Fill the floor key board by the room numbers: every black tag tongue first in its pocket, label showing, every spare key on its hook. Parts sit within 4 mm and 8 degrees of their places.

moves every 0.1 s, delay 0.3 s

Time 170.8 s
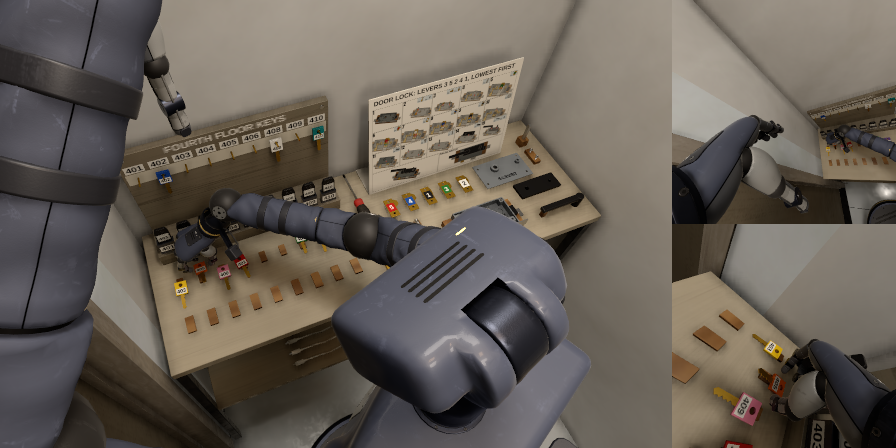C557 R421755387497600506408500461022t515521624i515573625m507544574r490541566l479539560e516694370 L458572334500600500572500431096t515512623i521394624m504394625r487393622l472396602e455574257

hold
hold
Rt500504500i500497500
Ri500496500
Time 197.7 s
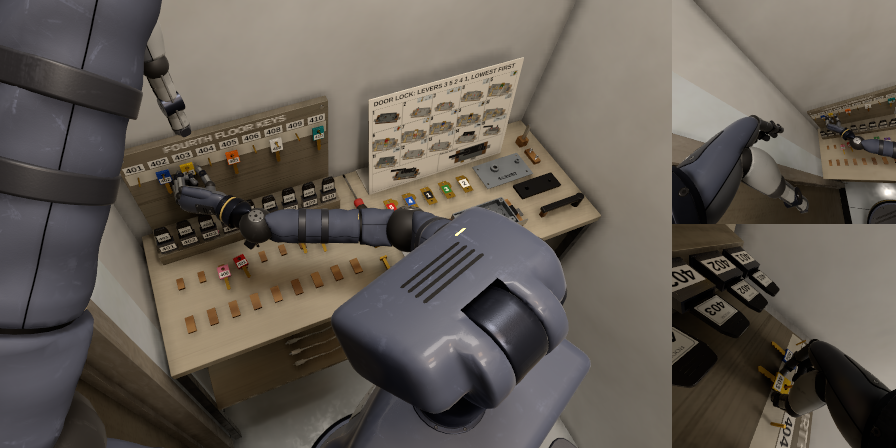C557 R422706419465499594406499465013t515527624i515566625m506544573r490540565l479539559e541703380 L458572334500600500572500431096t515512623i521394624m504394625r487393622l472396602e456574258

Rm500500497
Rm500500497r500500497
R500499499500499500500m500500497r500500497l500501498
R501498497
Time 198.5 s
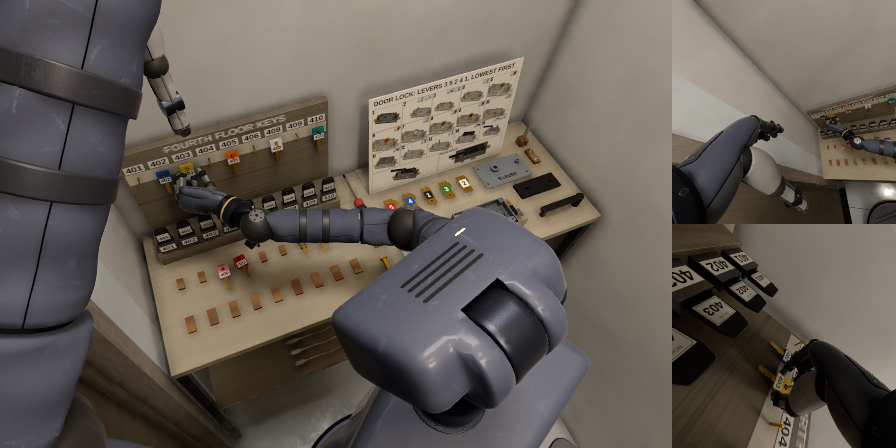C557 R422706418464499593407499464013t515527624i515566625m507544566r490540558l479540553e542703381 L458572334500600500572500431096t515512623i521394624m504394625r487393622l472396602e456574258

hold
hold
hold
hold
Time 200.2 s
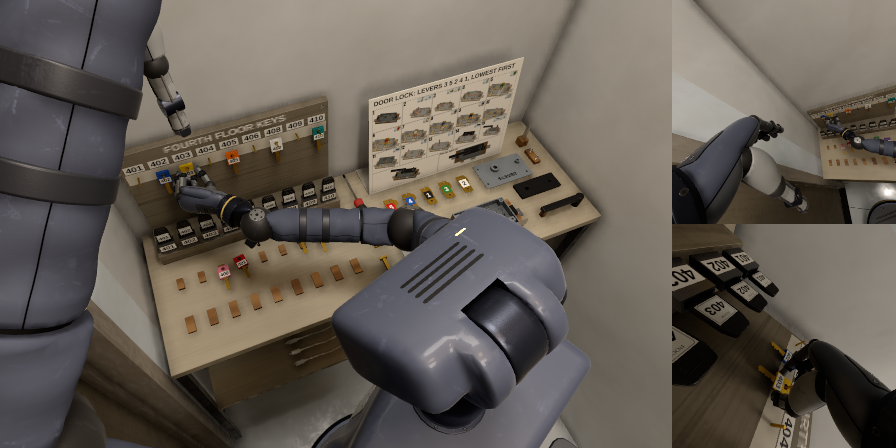C557 R422706419463499593407499463013t515527624i515566625m507545564r490541557l478541552e541703381 L458572334500600500572500431096t515512623i521394624m504394625r487393622l472396602e456574258

Rt500497500i500503500
Rt500496500i500504500
Rt500496500i500504500m500499504r500500502l500499503
Rm500499507r500499506
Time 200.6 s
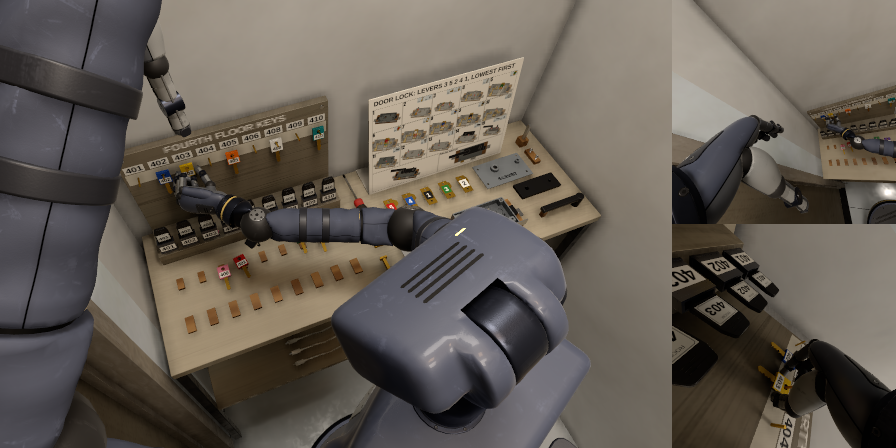C557 R422706419463499593407499463016t515526624i515568626m507545564r490541558l478541552e541703381 L458572334500600500572500431096t515512623i521394624m504394625r487393622l472396602e456574258

Rt500498500m500499507
Rm500500506l500500502
Rm500500502r500500502
Rm500500502r500500502l501500502
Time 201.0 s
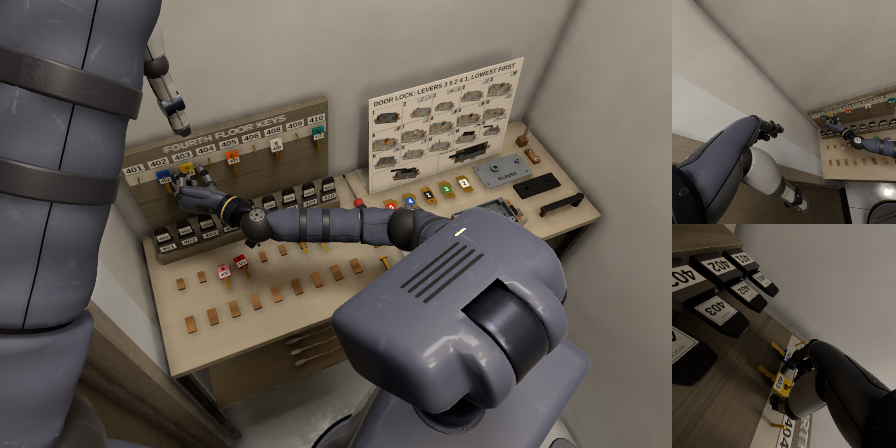C557 R422706419463499593407499463021t515522624i515572626m507544569r490540561l478540555e541703381 L458572334500600500572500431096t515512623i521394624m504394625r487393622l472396602e456574258

Rr500500502
Rr500500502l500500502
Rl500500502
R501500498
R504499490
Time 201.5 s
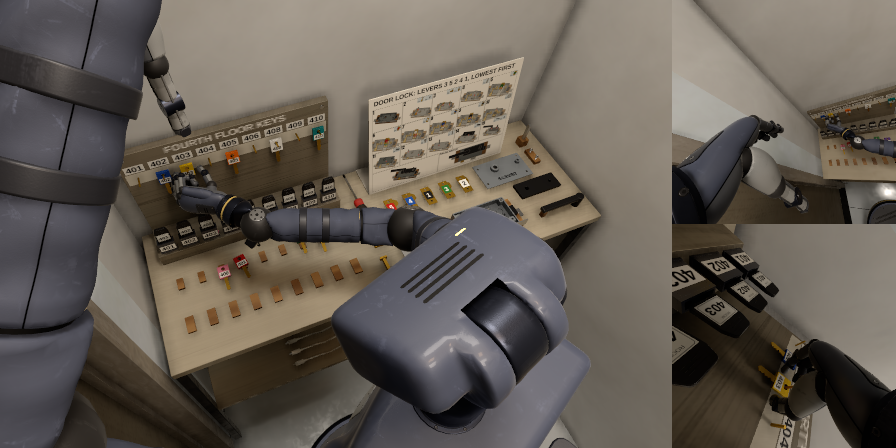C557 R422706419463499593407499463022t515521624i515573626m507543574r490540566l478540558e541703381 L458572334500600500572500431096t515512623i521394624m504394625r487393622l472396602e456574258

R508499481499500500500l501499501
R512502473494500498500
R514505467488500495500
R516508464483500492500
R516513464479500491500
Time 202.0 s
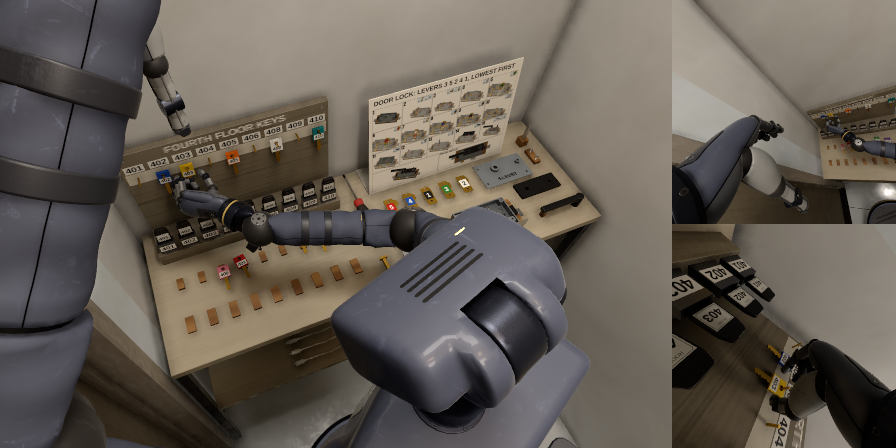C557 R424706414463501593407499463022t515521624i515573626m507543574r490540566l479539559e544705380 L458572334500600500572500431096t515512623i521394624m504394625r487393622l472396602e456574258

R514517470477500490500
R512520477477500490500e501495505
R509522484477500490500
R507524489477500490500
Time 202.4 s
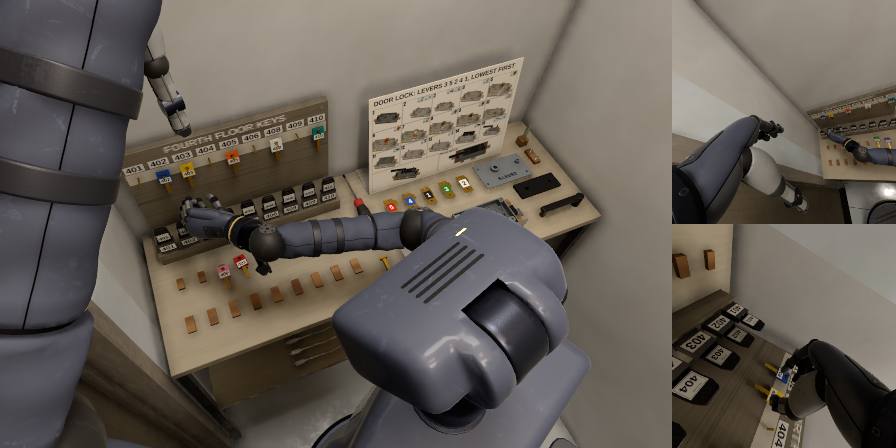C557 R430712398464529589407499463022t515521624i515573626m507543574r490540566l479539560e547705381 L458572334500600500572500431096t515512623i521394624m504394625r487393622l472396602e456574258

R506525491477500491500
R506526492477500491500
R505527492477500490500
R505527493477500490500
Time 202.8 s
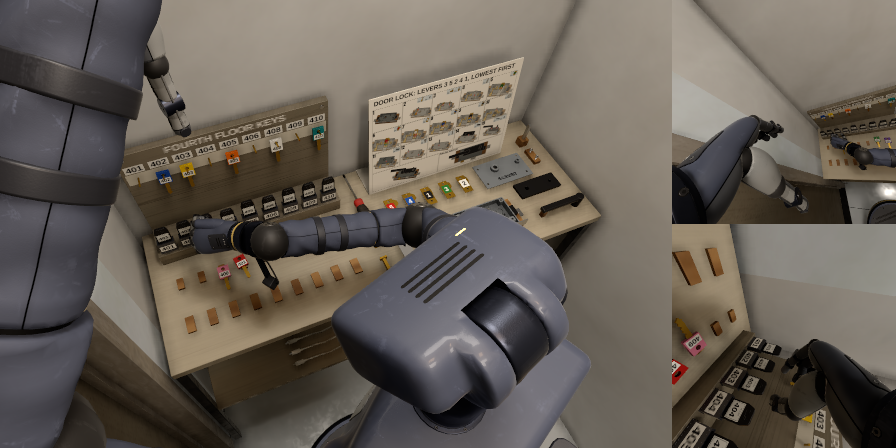C557 R434723391471561573407500463022t515521624i515573626m507543574r490540566l479539560e547703383 L458572334500600500572500431096t515512623i521394624m504394625r487393622l472396602e455574258

R505527493477500490500
R505527493477500491500
R505525493479499492500
R505521494482499493500
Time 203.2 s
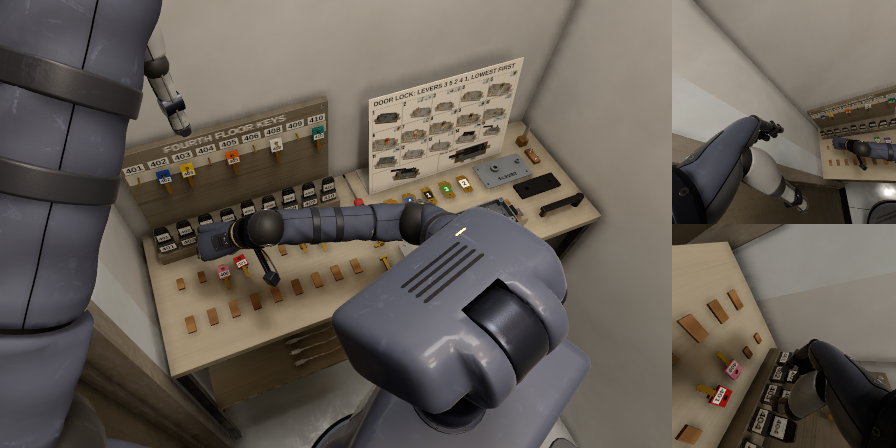C557 R437736387481586548407500463022t515521624i515573626m507543574r490540566l479539560e546701384 L458572334500600500572500431096t515512623i521394624m504394625r487393622l472396602e455574258

R503515496487500495500
R502509498492500497500
R501504499496500498500
R500501499
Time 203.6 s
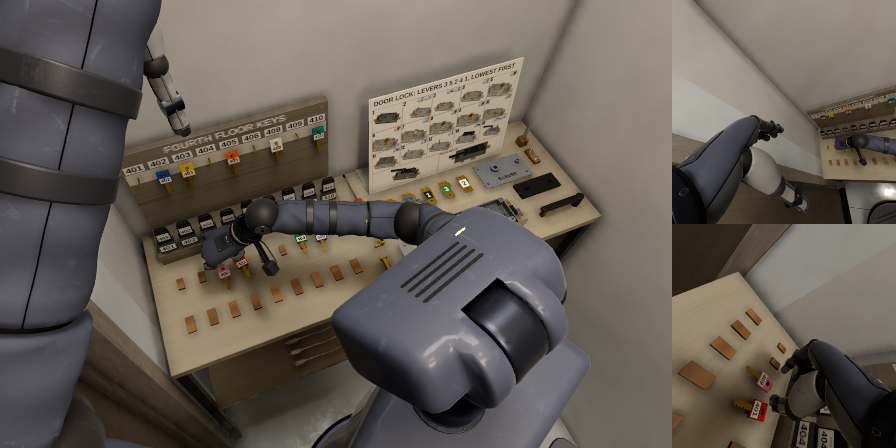C557 R439746383491597521407500463022t515521624i515573626m507543574r490540566l479539560e544701383 L458572334500600500572500431096t515512623i521394624m504394625r487393622l472396602e455574258

hold
hold
hold
hold
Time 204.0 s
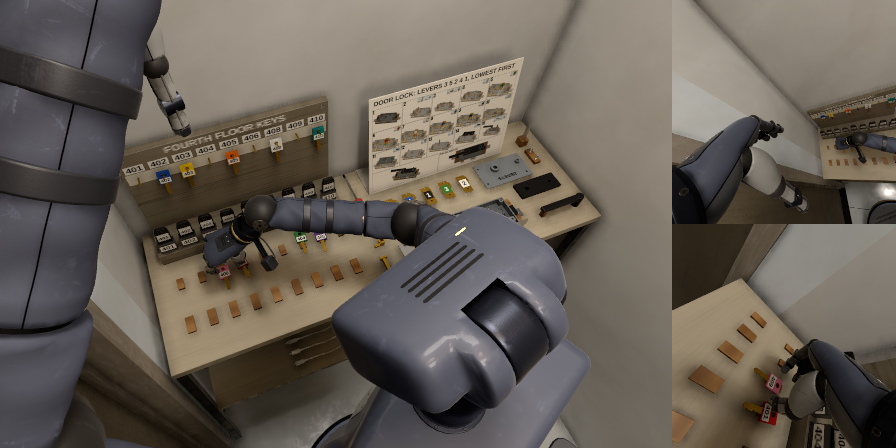C557 R440748382493598516407500463022t515521624i515573626m507543574r490540566l479539560e543701383 L458572334500600500572500431096t515512623i521394624m504394625r487393622l472396602e455574258

hold
R495511501
R490522502
R491524501501501500500
R495518500
R499510500
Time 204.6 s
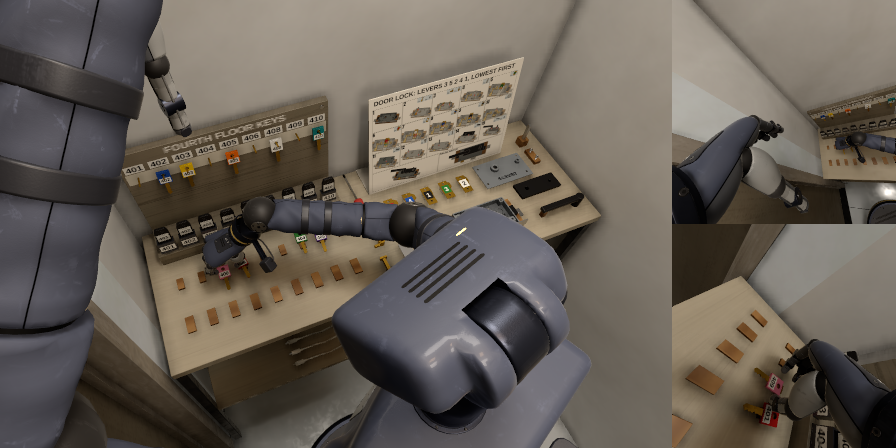C557 R438753383494599516407500463022t515521624i515573626m507543574r490540566l479539560e541702381 L458572334500600500572500431096t515512623i521394624m504394625r487393622l472396602e455574258

hold
R501500500
hold
Rt500504500i500494500
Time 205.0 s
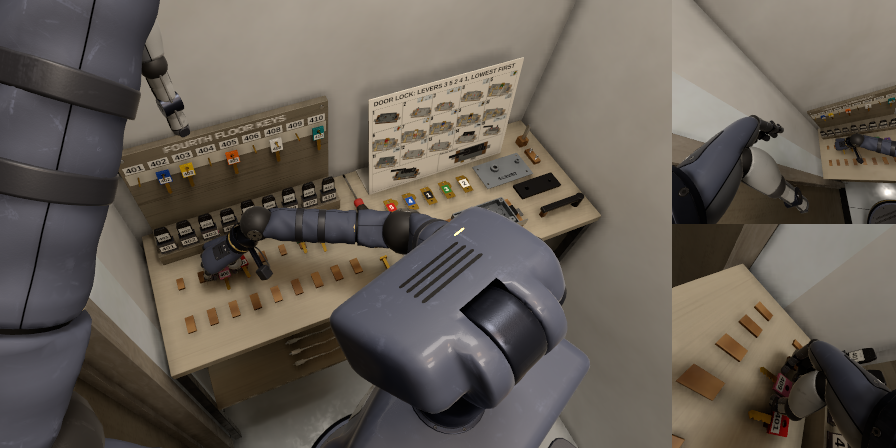C557 R436758383494598517407500464022t515521624i515573626m507543574r490540566l479539560e539703379 L458572334500600500572500431096t515512623i521394624m504394625r487393622l472396602e455574258

Rt500505500
Rt500505500i500493500
Rt500504500i500493500
Rt500504500i500493500
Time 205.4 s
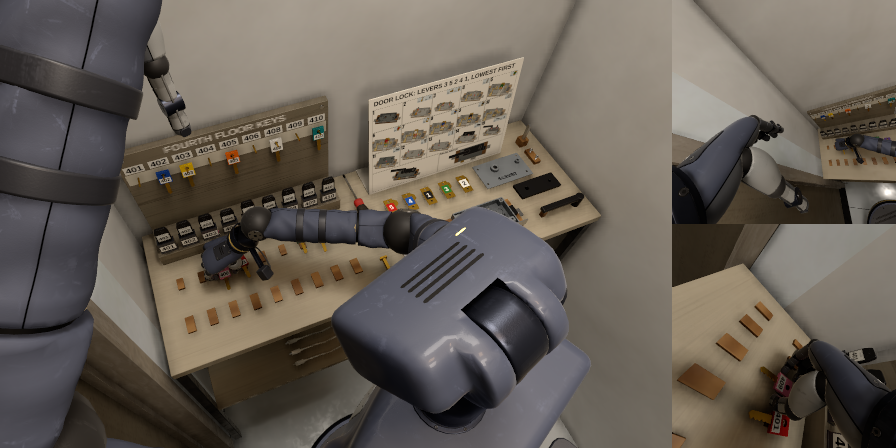C557 R436758383494598517407500464017t515524624i515569626m507543574r490540566l479539560e540703379 L458572334500600500572500431096t515512623i521394624m504394625r487393622l472396602e455574258

Rt500503500i500496499
Rt500507498i501493497m500500498r500501498l500500498
Rt501508498m500500497r500500497
R500498500t501511498i502491498l501500497
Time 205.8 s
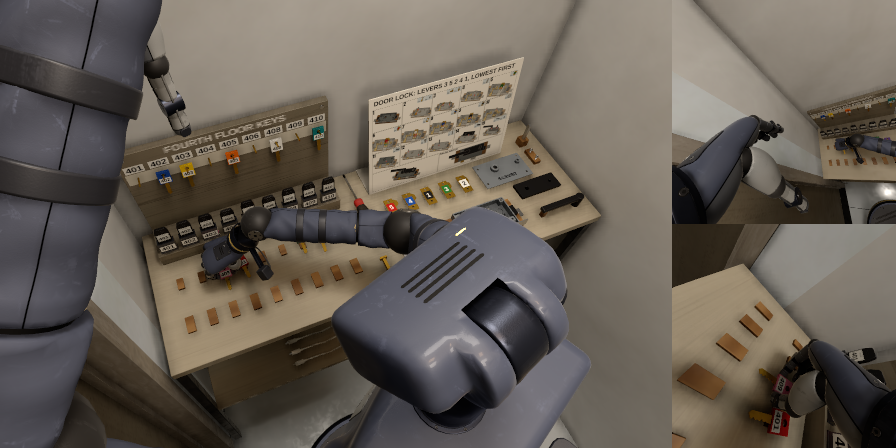C557 R436758383494598517407500464014t515525625i515565626m507543574r490540566l479539560e540703379 L458572334500600500572500431096t515512623i521394624m504394625r487393622l472396602e455574258

R501487500m500500497r500500497
R503475502501499501500t500509498m500500497r500500497l501501497
R513469510508500504500i501490498m500500497r500500497
R525469519516500506500
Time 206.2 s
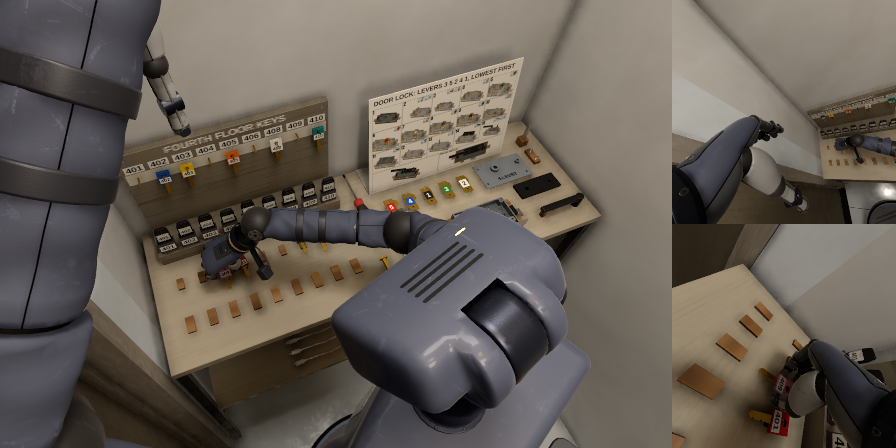C557 R437756383494598517407500464013t515527625i516565626m507544571r490540563l479539557e540703380 L458572334500600500572500431096t515512623i521394624m504394625r487393622l472396602e455574258

R534470525521500508500t501509498m500500497r500501497l500500498
R537470528523500510500
R538472529524500510500
R538472529525500510500m500501498r500501499l500501499
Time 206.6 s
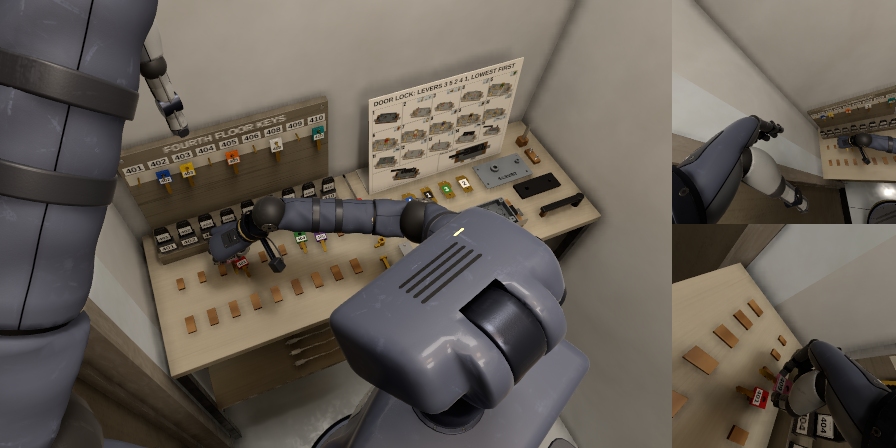C557 R445742391486592537407500463013t514526624i516565626m507544567r490540560l479540554e553701386 L458572334500600500572500431096t515512623i521394624m504394625r487393622l472396602e455574258

R537472529525500510500
R537473530525500510500
R538473531525500510500t502509498r499501499
R538473531525501510500
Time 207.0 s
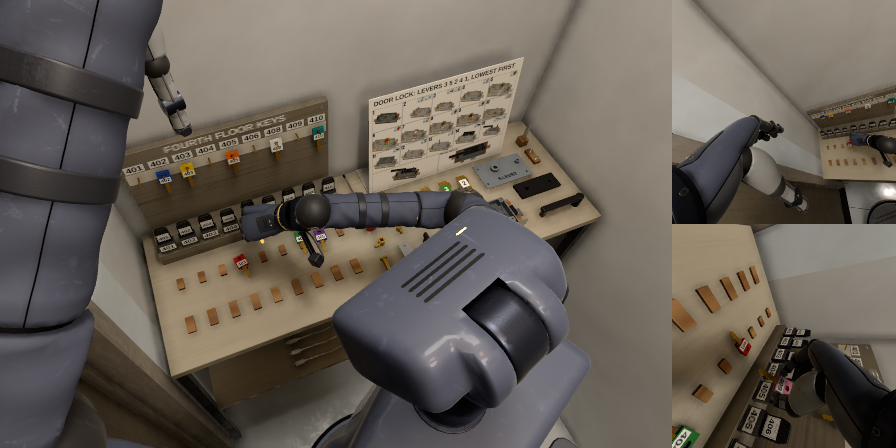C557 R461729404473570567407500463013t515526625i515565626m507545565r490541558l479541552e575698389 L458572334500600500572500431096t515512623i521394624m504394625r487393622l472396602e455574258

R537474532525501510500
R535474532525500510500
R529476533525500510500
R520480533524500510500
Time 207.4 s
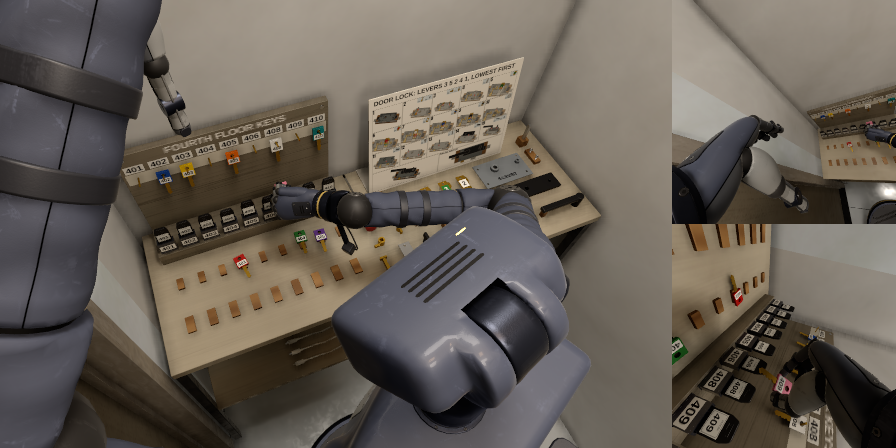C557 R477716418466537586407499464013t516526625i515565626m507545564r490542558l479541552e595694386 L458572334500600500572500431096t515512623i521394624m504394625r487393622l472396602e455574258

R508489530519501508500
R499496524513501505500
R496500514507501502500
hold
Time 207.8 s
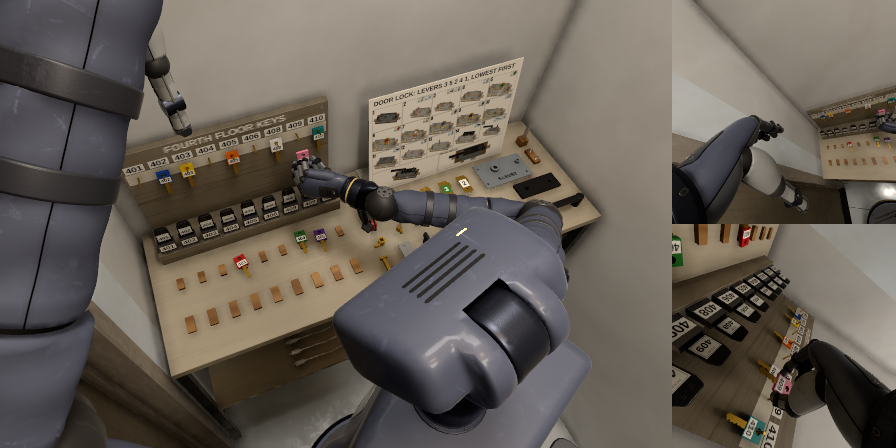C557 R486705431463502593407499463013t516526625i515565626m507545564r490542557l478541552e604700377 L458571334500600500572500431096t515512623i521394624m504394625r487393622l472396602e455574258

hold
hold
hold
hold
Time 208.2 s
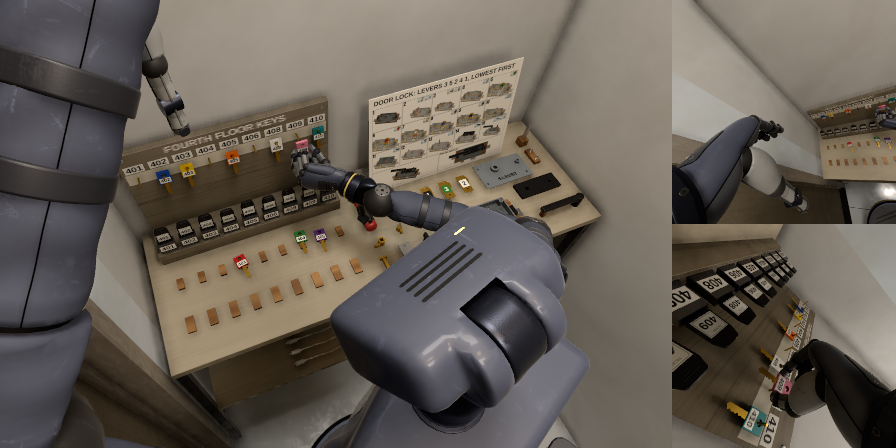C557 R485705434463496593407500463013t516526625i515565626m507545564r490542557l478541552e601704374 L458572334500600500572500431096t515512623i521394624m504394625r487393622l472396602e455574258

R497501506t500509498
R494502511500501500500
R493503513
R494503514
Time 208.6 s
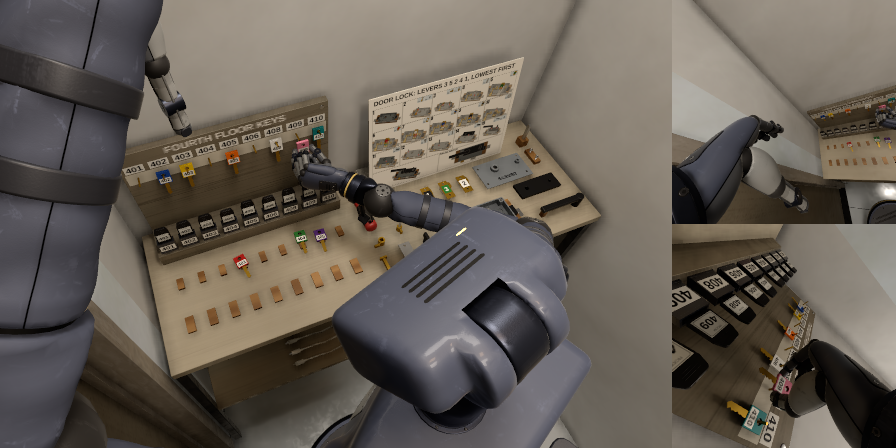C557 R485705435464496593407500463013t516526625i515565626m507545564r490542557l478541552e601704374 L458572334500600500572500431096t515512623i521394624m504394625r487393622l472396602e455574258

R495503512
R496502510
R497502506
R499502502
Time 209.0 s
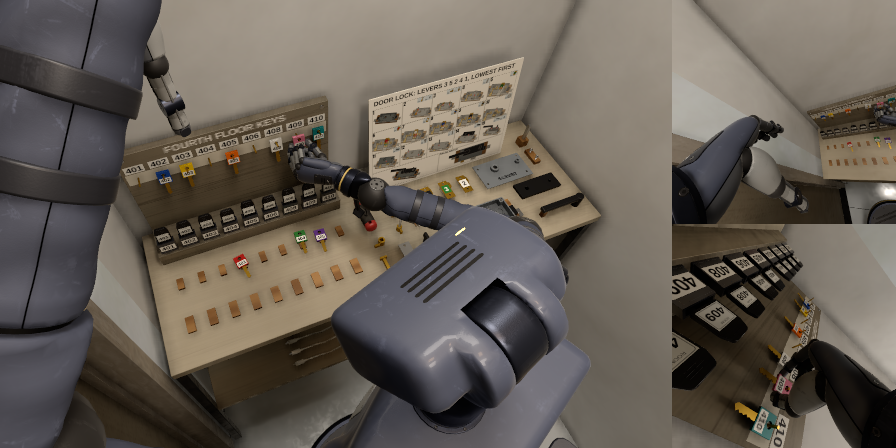C557 R482707441464496593407500464013t516526625i515565626m507545564r490542557l478541552e596705376 L458572334500600500572500431096t515512623i521394624m504394625r487393622l472396602e455574258

hold
hold
hold
hold
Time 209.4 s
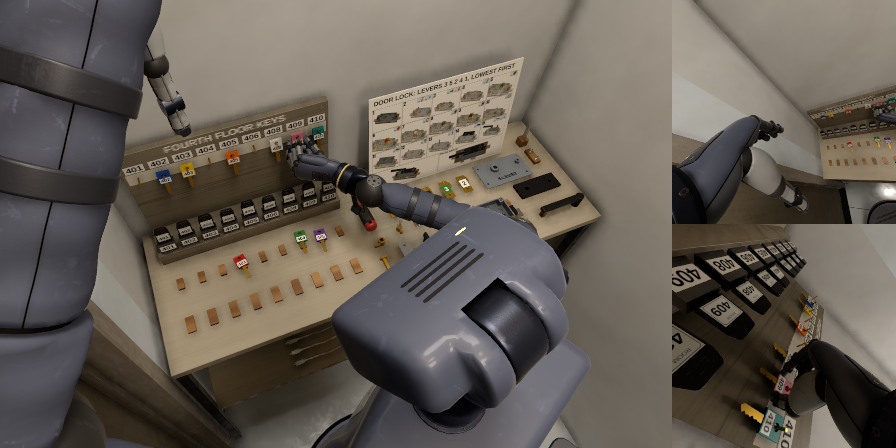C557 R482707443464496593407500464013t515526625i515565626m507545564r490542557l478541552e595706376 L458572334500600500572500431096t515512623i521394624m504394625r487393622l472396602e455574258

Rt500505499i500495499
Rt501500500i500499500
Rt500498500i500501500
Rt500497500i500503500
Rt500496500i500504500
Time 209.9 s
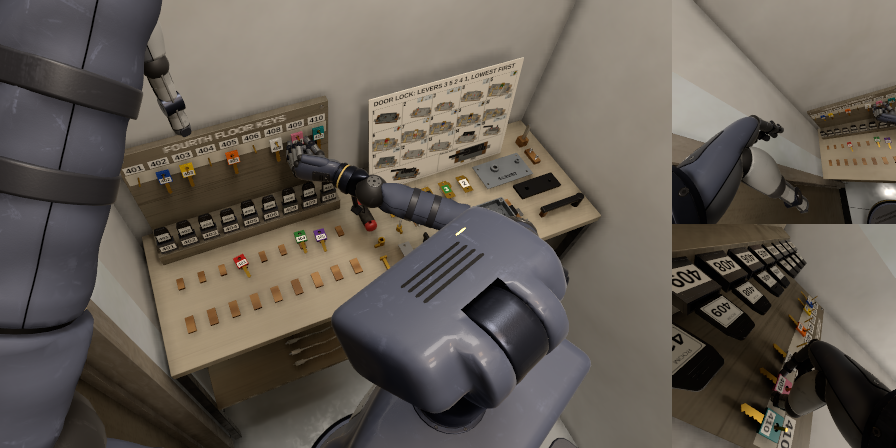C557 R482707443464496593407500464014t515526625i515565626m507545564r490542557l478541552e595706376 L458572334500600500572500431096t515512623i521394624m504394625r487393622l472396602e455574258

Rt500493500i500509499m500500502r500500502l500500502
Rt500497500i500506499m500498504l500500503
Rm499499507r500498506l500499503
Rt500501500m499499507r500499505l500500503
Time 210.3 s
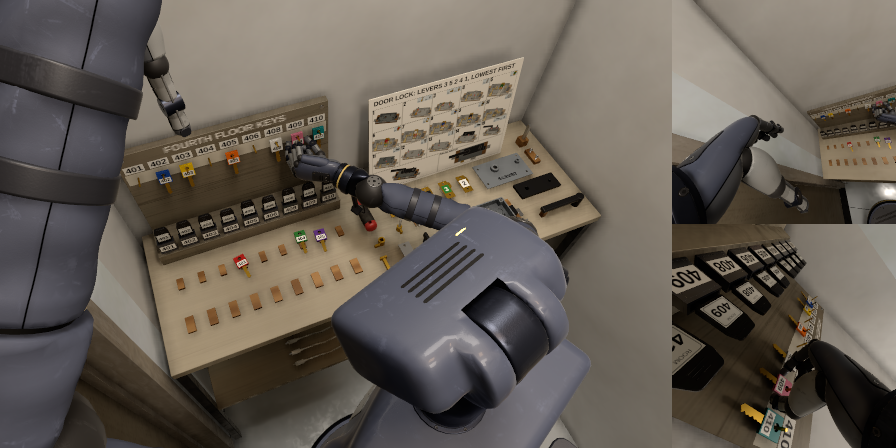C557 R482707443464496593407500464021t515521625i515570626m507545565r490542558l478541553e595706376 L458572334500600500572500431096t515512623i521394624m504394625r487393622l472396602e455574258

Rr500499505
Ri500499500r500500502l500500502
Rm500500502r500500502
hold
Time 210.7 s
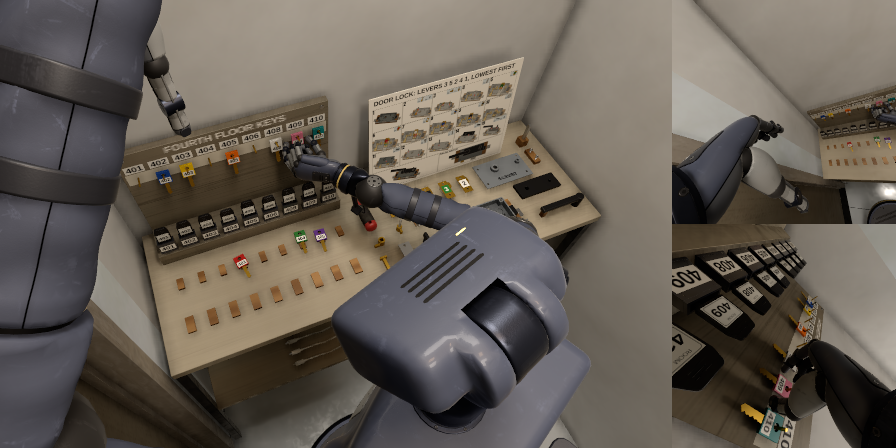C557 R482707443464496593407500464024t515520625i515574625m506543572r490540564l478541556e595706376 L458572334500600500572500431096t515512623i521394624m504394625r487393622l472396602e455574258

Rl501500501
hold
R502500495m500501500
R506499486l500499501
R509500476496500499500
R511502468490500497500
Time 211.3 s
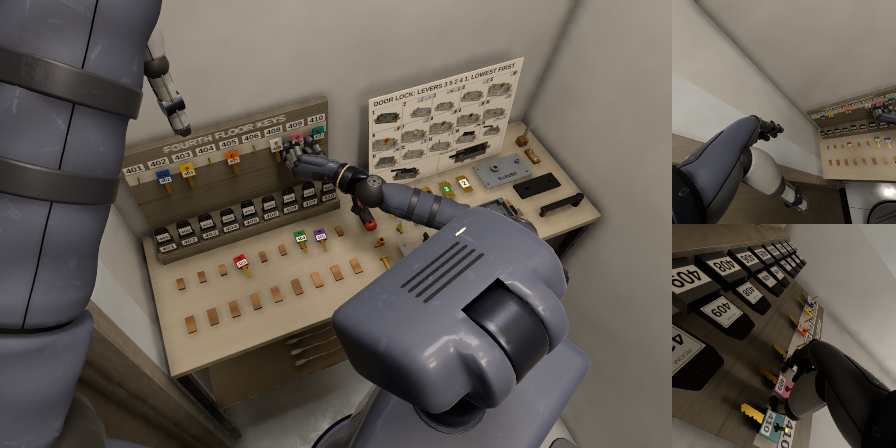C557 R482707443464496593407500464023t515520625i515573625m506543574r490540566l478540558e595706375 L458572334500600500572500431096t515512623i521394624m504394625r487393622l472396602e455574258

R511506463485500495500
R511511462480501492500
R508515467477501491500
R505518474476501491500
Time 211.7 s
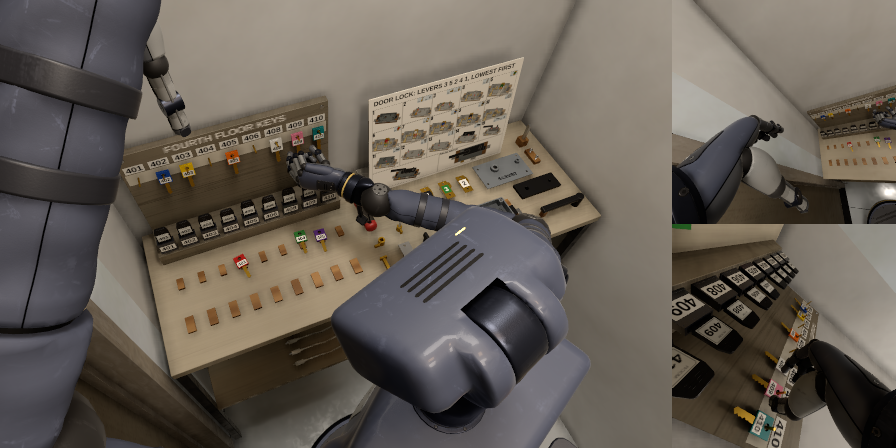C557 R486708431464506593407499464023t515520625i515573625m506544574r490540566l478539559e604698378 L458572334500600500572500431096t515512623i521394624m504394625r487393622l472396602e455574258

R502521481476501491500
R499523487477500491500
R496524492476500491500
R496525494476501491500
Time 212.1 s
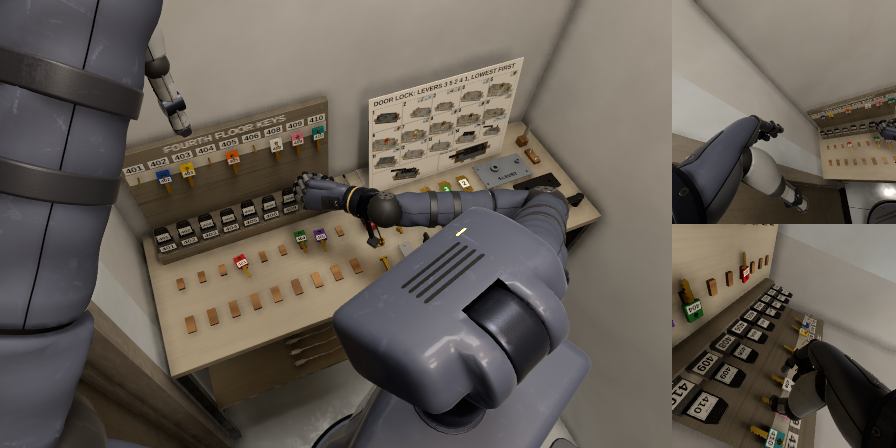C557 R489717418468540586406498466023t515520625i515573625m506544574r490540566l478539559e605688386 L458572334500600500572500431096t515512623i521394624m504394625r487393622l472396602e455574258

R495525495476501491500
R495526494476501491500
R495526494476500492500
R495526494476500492500
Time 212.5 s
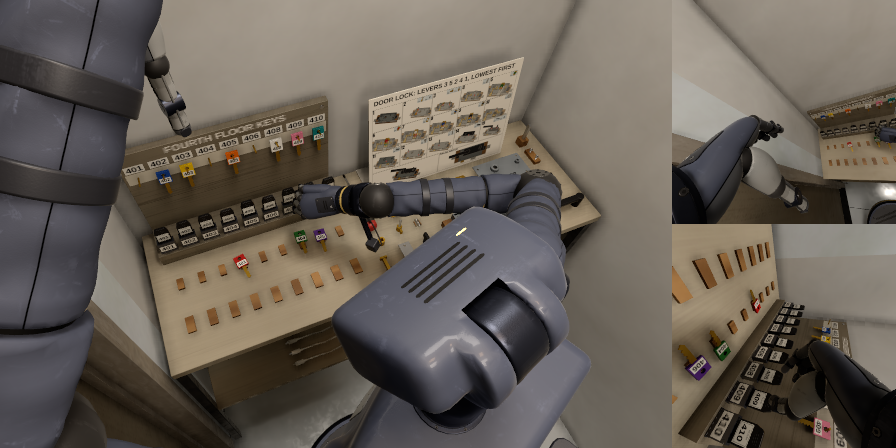C557 R488729414476570567405499467023t515520625i515573625m506544574r490540566l478539559e599684391 L458572334500600500572500431096t515512623i521394624m504394625r487393622l472396602e455574257

R496525495477501492500
R496523495479501492500
R497518496483501494500
R497512497489500496500
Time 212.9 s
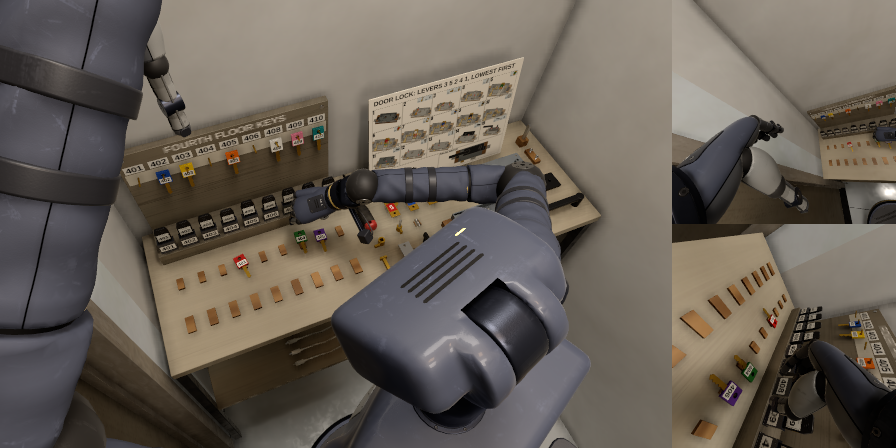C557 R486741410487591539405499468023t515520625i515573625m506544574r490540566l478539559e591684394 L458572334500600500572500431096t515512623i521394624m504394625r487393622l472396602e455574257

R499507498494500498500
hold
hold
hold
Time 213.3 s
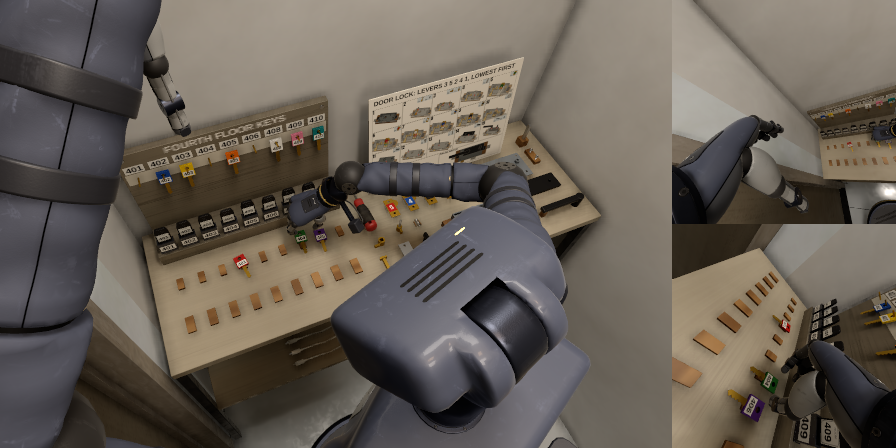C557 R485748408494598518405500469023t515520625i515573625m506544574r490540566l478539559e586687395 L458572334500600500572500431096t515512623i521394624m504394625r487393622l472396602e455574257

hold
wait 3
R494510501
R489520502
R490523501
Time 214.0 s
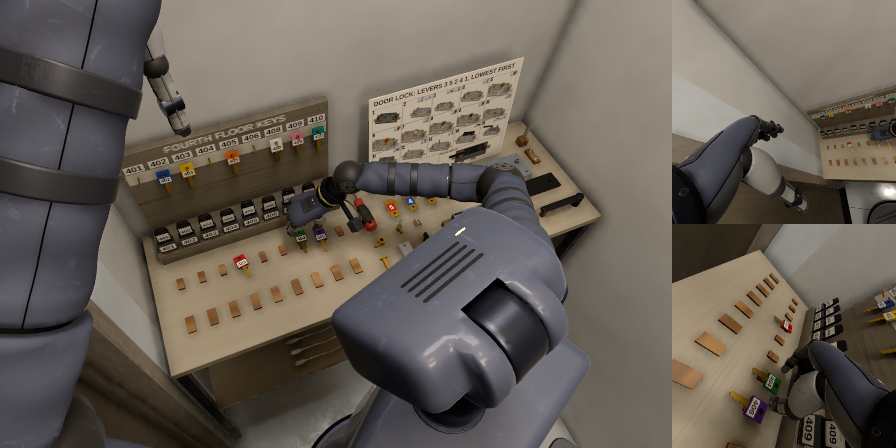C557 R485748408494598517405500469023t515520625i515573625m506544574r490540566l478539559e586687395 L458572334500600500572500431096t515512623i521394624m504394625r487393622l472396602e455574258

R496519500
R499511499500500500500
hold
hold
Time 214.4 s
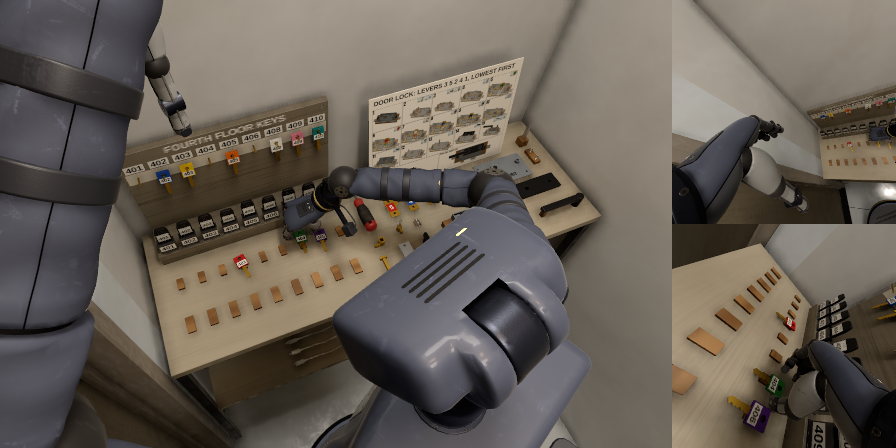C557 R481756409495598517405500469023t515520625i515573625m506544574r490540566l478539559e581691393 L458572334500600500572500431096t515512623i521394624m504394625r487393622l472396602e455574258

hold
Rt500505500i500496500
Rt500506500i500495500
Rt500506500i500495500
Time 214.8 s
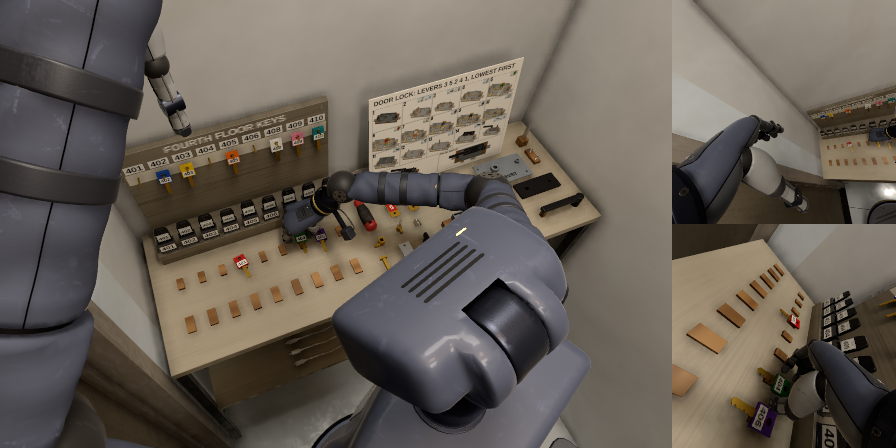C557 R481757409494598517405500469023t515520625i515573625m506544574r490540566l478539559e581691393 L458572334500600500572500431096t515512623i521394624m504394625r487393622l472396602e455574258

Rt500505500i500495500
Rt500505500i500495500
Rt500505500i500495500
Rt500504499i500496499l501500500
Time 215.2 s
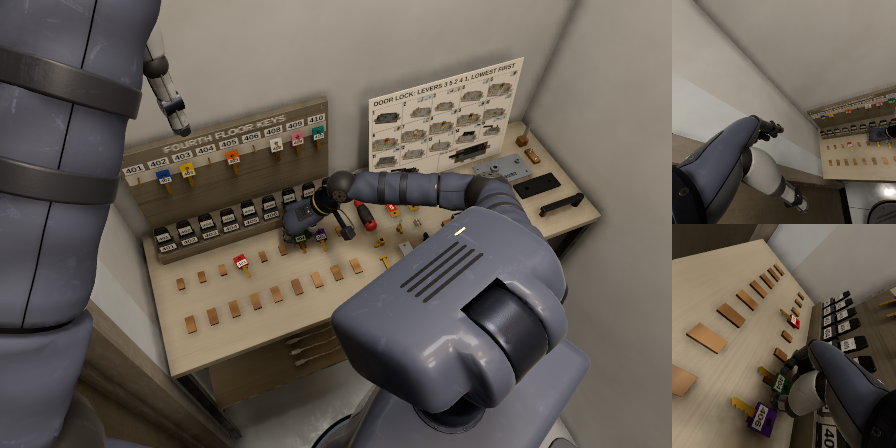C557 R481758409495598517405500469015t515526625i515569626m506544574r490540566l478539559e581691393 L458572334500600500572500431096t515512623i521394624m504394625r487393622l472396602e455574258

Rt500507498i501492498m500500497r500500497l501500498
R500498500
R500488500t501510498i501491498m500500497r500500497l501500497
R498476500502499501500m500500497r500500497
